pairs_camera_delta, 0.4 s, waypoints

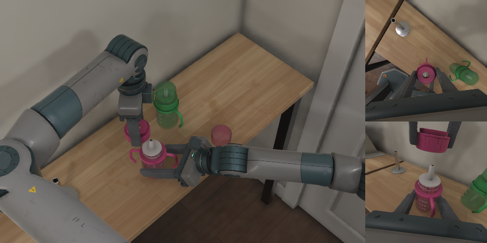R -86 109 1304, -81 6 58, 35 -75 56, 64. L -112 21 1189, 1 60 80, 3 -80 60, 63. Base. Camera 1141, -2 -61 -80

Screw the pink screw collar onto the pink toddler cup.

R: position x=+0 y=+1 z=+1 rotation rx=-0.2 ry=+0.2 rz=-0.1 grip=-15 | L: position x=+32 y=+22 z=+25 rotation rx=-0.1 ry=-4.1 rz=-5.7 grip=-16 | base forward=+0 left=+0 turn_left=+0.0
